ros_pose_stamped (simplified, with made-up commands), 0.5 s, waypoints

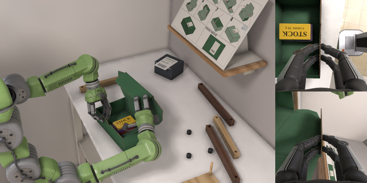R 646 -89 212, 48 86 16, -33 0 95, 0, tips 18 -4 145, 18 8 146, -18 6 146, -18 -6 146. L 529 59 58, 0 -37 -93, -100 2 0, 0, tips 18 3 145, 18 -9 145, -18 -9 146, -18 3 145. Base. Camera -33 -1064 1125, 45 67 -59, 83 -56 0
right_pose: {position: {x: 0.6456, y: -0.0889, z: 0.2122}, orientation: {x: 0.073, y: 0.643, z: 0.702, w: 0.298}}
right_gripper: {position: 0.0000}
right_thumb: {thumb_x: 0.0184, thumb_y: -0.0042, thumb_z: 0.1452}
right_index: {index_x: 0.0184, index_y: 0.0077, index_z: 0.1458}
right_middle: {middle_x: -0.0184, middle_y: 0.0060, middle_z: 0.1458}
right_ring: {ring_x: -0.0184, ring_y: -0.0059, ring_z: 0.1459}
left_pose: {position: {x: 0.5290, y: 0.0593, z: 0.0584}, orientation: {x: 0.689, y: -0.700, z: 0.134, w: 0.134}}
left_gripper: {position: 0.0000}
left_thumb: {thumb_x: 0.0184, thumb_y: 0.0031, thumb_z: 0.1451}
left_index: {index_x: 0.0184, index_y: -0.0089, index_z: 0.1454}
left_middle: {middle_x: -0.0184, middle_y: -0.0086, middle_z: 0.1455}
left_ring: {ring_x: -0.0184, ring_y: 0.0034, ring_z: 0.1447}
base: {forward: 0.0000, left: 0.0000, turn_left: 0.000}

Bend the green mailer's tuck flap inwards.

right_pose: {position: {x: 0.6464, y: -0.0896, z: 0.2378}, orientation: {x: 0.297, y: 0.701, z: 0.645, w: 0.074}}
right_thumb: {thumb_x: 0.0179, thumb_y: 0.0230, thumb_z: 0.1270}
right_index: {index_x: 0.0184, index_y: -0.0339, index_z: 0.1137}
right_middle: {middle_x: -0.0184, middle_y: -0.0333, middle_z: 0.1138}
right_ring: {ring_x: -0.0184, ring_y: 0.0359, ring_z: 0.1125}
left_pose: {position: {x: 0.5289, y: 0.0594, z: 0.0589}, orientation: {x: 0.689, y: -0.699, z: 0.134, w: 0.135}}
left_thumb: {thumb_x: 0.0184, thumb_y: -0.0243, thumb_z: 0.1257}
left_index: {index_x: 0.0184, index_y: 0.0320, index_z: 0.1155}
left_middle: {middle_x: -0.0184, middle_y: 0.0329, middle_z: 0.1138}
left_ring: {ring_x: -0.0184, ring_y: -0.0327, ring_z: 0.1161}
base: {forward: 0.0001, left: 0.0001, turn_left: 0.000}
